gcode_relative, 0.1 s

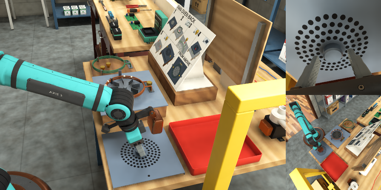R 522 -430 892, 28 -14 -95, 47 88 1, 56. Camera 26 -944 1649, 57 58 -59, 73 -68 3

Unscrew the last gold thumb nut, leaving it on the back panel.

G91 G1 X3.1 Y4.6 Z23.4 A2.1 B-0.5 C-7.3 S51.7
